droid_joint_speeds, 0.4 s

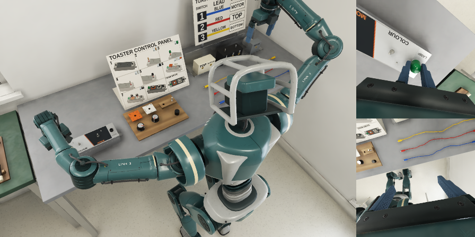R joints -5 138 36 82 -41 115 -158, 336 -344 431, 0 0 -100, 0 -100 0, 110. L joints 113 73 -119 66 -81 87 11, 448 585 76, 0 0 -100, -34 94 0, 26. Torso joints 327. Base. Camera -276 458 1016, 52 -34 -78, -51 -86 4

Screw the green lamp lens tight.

[0.00, 0.00, 0.00, 0.00, 0.00, 0.00, 0.00, 0.00, -0.06, 0.00, 0.09, 0.00, -0.04, 0.03, -2.07, 1.00, 0.000, 0.000, 0.000, 0.000]
